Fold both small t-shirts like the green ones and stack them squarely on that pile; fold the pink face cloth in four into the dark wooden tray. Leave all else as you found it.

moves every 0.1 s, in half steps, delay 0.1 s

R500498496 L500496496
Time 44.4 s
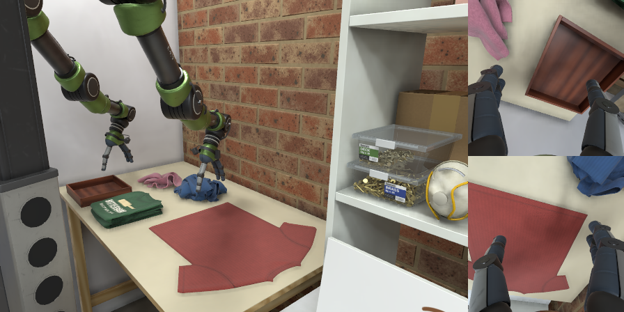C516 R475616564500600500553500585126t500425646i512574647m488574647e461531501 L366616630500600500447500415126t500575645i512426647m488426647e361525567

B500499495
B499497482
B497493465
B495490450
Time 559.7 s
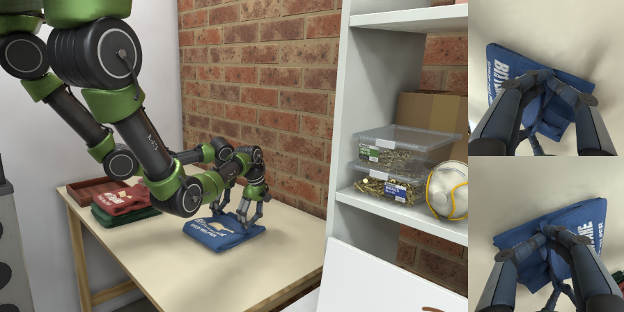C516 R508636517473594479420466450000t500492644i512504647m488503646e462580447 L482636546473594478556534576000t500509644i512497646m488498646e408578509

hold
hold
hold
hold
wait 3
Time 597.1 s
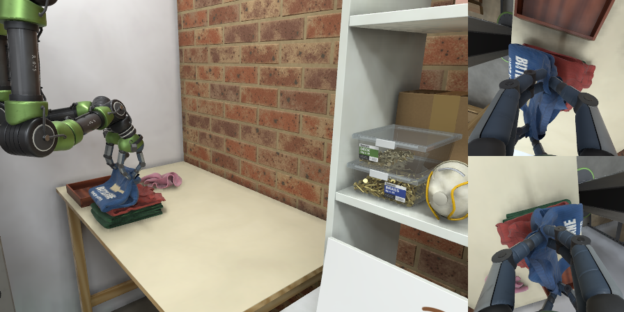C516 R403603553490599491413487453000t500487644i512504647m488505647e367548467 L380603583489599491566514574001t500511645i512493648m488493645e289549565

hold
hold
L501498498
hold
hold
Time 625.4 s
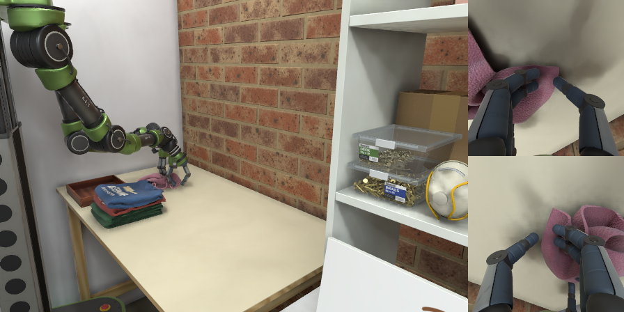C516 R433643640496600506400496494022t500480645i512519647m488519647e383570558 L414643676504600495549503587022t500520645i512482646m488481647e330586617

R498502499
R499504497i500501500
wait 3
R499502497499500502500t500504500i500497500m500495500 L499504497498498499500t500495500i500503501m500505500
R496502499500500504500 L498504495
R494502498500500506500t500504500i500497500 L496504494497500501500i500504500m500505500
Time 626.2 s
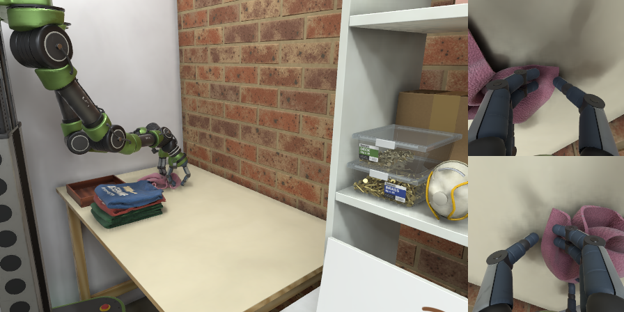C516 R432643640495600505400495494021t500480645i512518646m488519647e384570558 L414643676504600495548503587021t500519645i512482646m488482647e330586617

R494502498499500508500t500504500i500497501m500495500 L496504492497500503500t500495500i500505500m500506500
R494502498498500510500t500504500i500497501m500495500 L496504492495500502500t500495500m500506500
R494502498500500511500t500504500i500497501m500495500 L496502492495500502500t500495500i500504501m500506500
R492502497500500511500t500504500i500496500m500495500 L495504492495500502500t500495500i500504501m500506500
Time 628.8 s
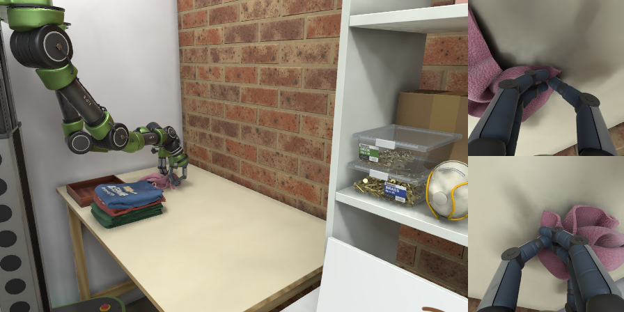C516 R430643640484599505401484494000t500502641i512498643m488499645e386568559 L413643674502599490548508587000t500512644i512495645m488497647e331586617

R505458493501492492500 L498462499i500521488
R505454493501492492500 L498454499504504501500
R507450494499492491500 L498452499
R505456493498492493500 L498456499
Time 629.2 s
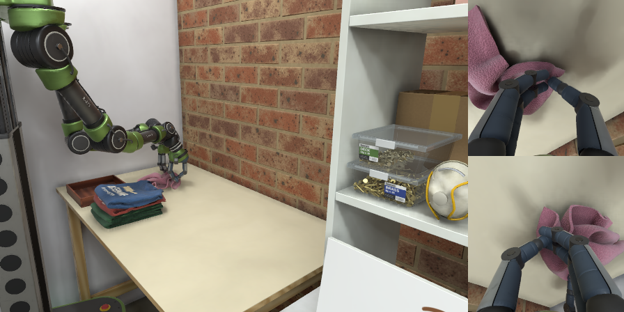C516 R431637639488599504401488490000t500502641i512498643m488499645e385570557 L413637674501600491549507587000t500511644i512496645m488498647e331586617

R504468495 L498468499502502501500
hold
Rt500509495i500493497m500491495
R499496497501500498500
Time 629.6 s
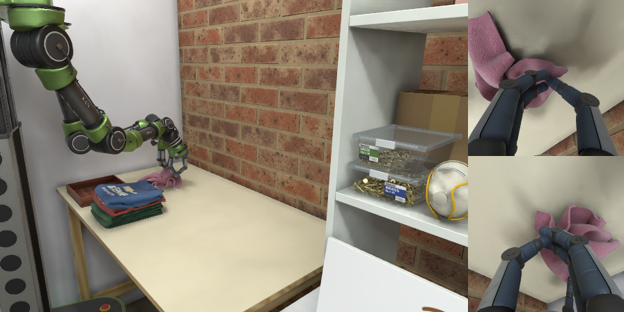C516 R432632639490599503401490487000t500502641i512498643m488499645e384571556 L413632674501600492550506586000t500511644i512496645m488498647e331586617

R499498497
Rt500506498i500496498m500494497
Rt500502499i500499499m500497498
Rt500498501i500502501m500500499
Rt500495501i500504501m500502500
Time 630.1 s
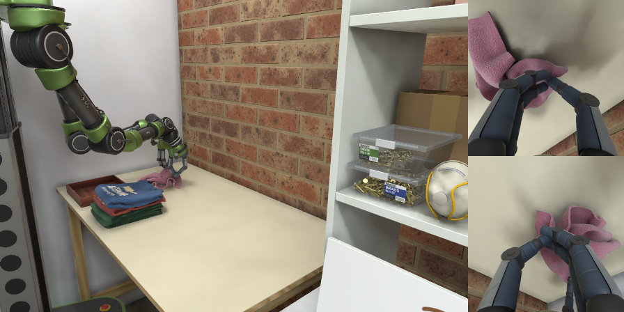C516 R432632639491600503401491487000t500501642i512501645m488502646e384571556 L413632674501600492550506586000t500511644i512496645m488498647e331586617

Rt500494502i500504502m500502501
Rm500501500
Rt500495501i500503501
R501502498t500493501i500506501m500504500
R503506499499502502500t500488502i500511502m500509501
R504510501499506502500t500484503i500515503m500513502
R504512501499506504500t500484504i500515504m500512502
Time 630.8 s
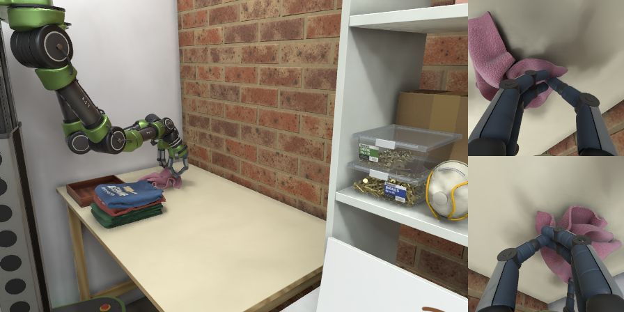C516 R432633639490599503401491488000t500495642i512505645m488507646e384571556 L413632674501600492550506586000t500511644i512496645m488498647e331586617

R504516501499506504500t500492501i500508501
R504518500499506504500t500498501i500503500m500502500
R503520499500506504500i500500499
R501520498500506504500t500501501
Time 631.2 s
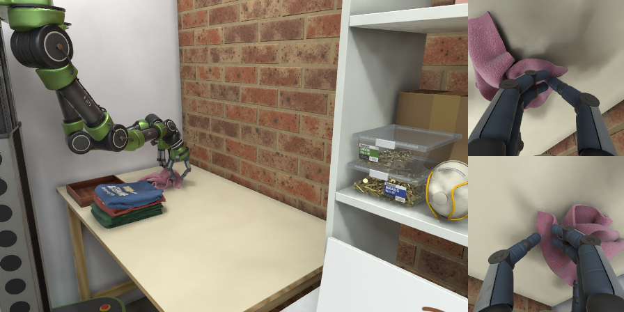C516 R433636639488599503401488492015t500483645i512516647m488515648e385569558 L413632674501600492550506586000t500511644i512496645m488498647e331586617

R499522497500506504500m500499499
R499520497500504506500t500501500i500499500
R499520497500504506500t500501500m500499500
R497518497500502506500t500501500i500499500m500499500
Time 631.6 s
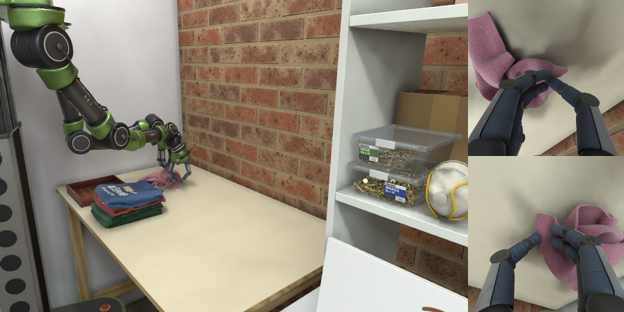C516 R433639639486599503401486494013t500484645i512515647m488514647e387568560 L413632674501600492550506586000t500511644i512496645m488498647e331586617

R497516497500502504500t500501500
R498512495t500501500i500499500
R498508495501500503500t500502499i500498499m500497499
R498504495501500503500t500505498i500495498m500495498
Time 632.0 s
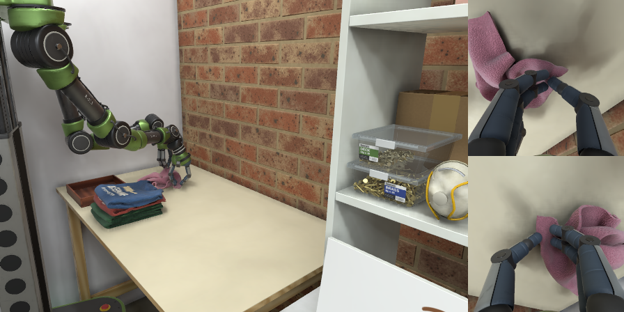C516 R433642639483598503402483496011t500485645i512514647m488514647e388567561 L413632674501600492550506586000t500511644i512496645m488498647e331586617

Rt500507497i500493497m500493497
Ri500495498m500495498
Rt500503499
hold
Rt500499501i500501501m500501501
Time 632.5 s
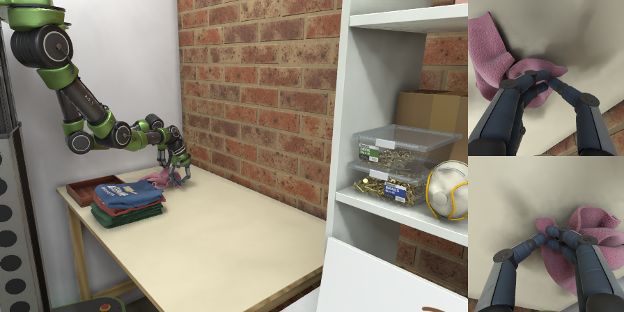C516 R433643639482598503402482496001t500491643i512509645m488508645e388567560 L413632674501600492550506586000t500511644i512496645m488498647e331586617

Rt500497502i500502502m500502502
R499500497t500497502
R499502497
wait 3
R499502497
Rt500498501
hold
hold
R496500499501500498500i500501500m500501500
R494500498500500496500t500495501i500504500m500504500
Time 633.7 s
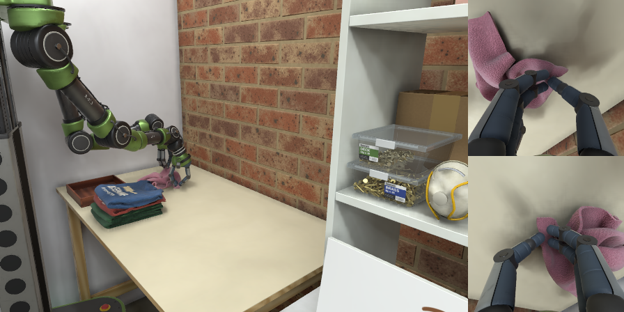C516 R433643639482598504402482496003t500490644i512510646m488509646e388567561 L413632674501600492550506586000t500511644i512496645m488498647e331586617

R492500497501500492500t500492501i500507500m500507500
R492500497501500492500t500491501i500508501m500508500
R491502497502500490500t500492501i500508501
R491502497500500489500t500493501i500506501
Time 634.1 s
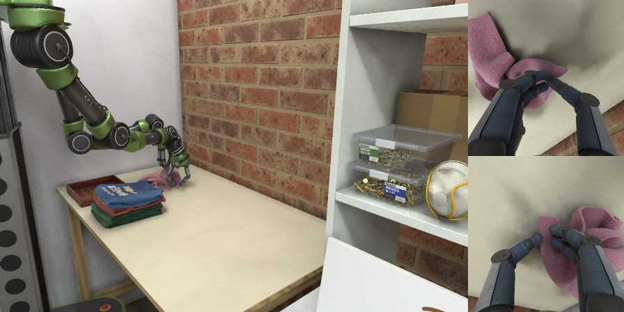C516 R432643639484599504401485496010t500486644i512513646m488514646e386568560 L413632674501600492550506586000t500511644i512496645m488498647e331586617

R492502497499500491500t500493502i500505501
hold
hold
Rt500495501
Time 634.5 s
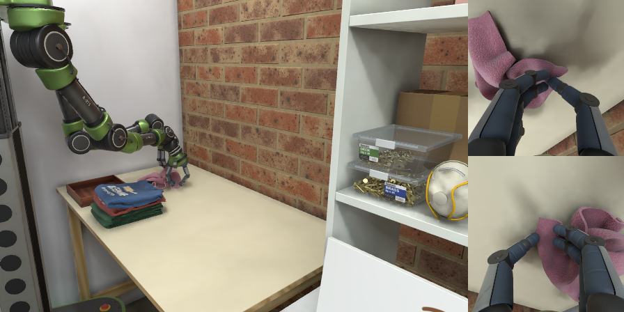C516 R431643639490599504401490496020t500481645i512520647m488518646e385569559 L413632674501600492550506586000t500511644i512496645m488498647e331586617

R497504497t500495501
Ri500501500
hold
Ri500501500m500501501
Ri500501500
Rt500502499i500497499m500498499
Rt500508498i500493498m500494498
Rt500518493i500485495m500487495
R497504497t500526487i500479491m500480491
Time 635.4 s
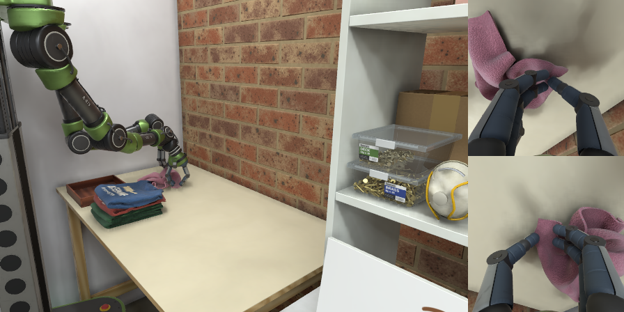C516 R431643639490599503401491496018t500482644i512518646m488516646e384569559 L413632674501600492550506586000t500511644i512496645m488498647e331586617

R494502498t500524486i500479491m500480491
R494500498t500517490i500484493m500484493
R494502498t500513493i500487495
R494502498m500486494
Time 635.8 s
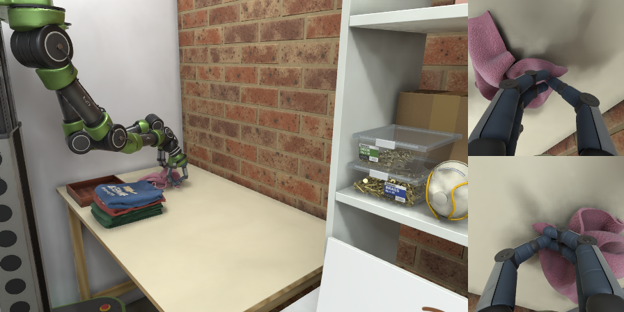C516 R431644639490599503401490496000t500499637i512504641m488505642e384569559 L413632674501600492550506586000t500511644i512496645m488498647e331586617

R494502498t500514493i500488495m500485494
R494502498i500487494m500485493
Rt500515492m500485493
R497504497t500516491i500487493m500484492
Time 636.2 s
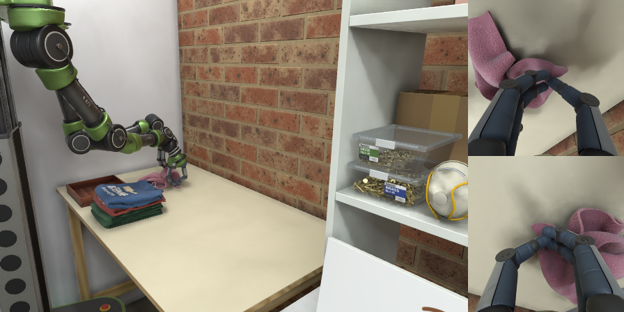C516 R430644639490599503401490496000t500499639i512502642m488504643e384569559 L413632674501600492550506586000t500511644i512496645m488498647e331586617

R497504497i500487493
Ri500486493m500483492
Rt500516490
Rt500517490
hold
Rm500483491
Ri500486492
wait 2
R499492497500498500500
R500484496501496498500
R502472494503494499500
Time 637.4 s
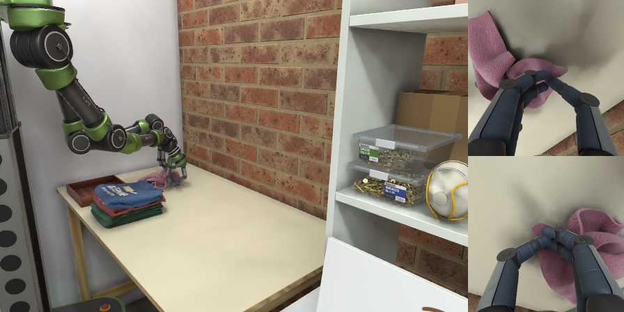C516 R430644639490599503401490495000t500501639i512502643m488502643e384569558 L413632674501600492550506586000t500511644i512496645m488498647e331586617

R505462493503492497500t500516490i500485492
R505456493503492497500
R505454493503492499500m500484492
R505458493501492498500
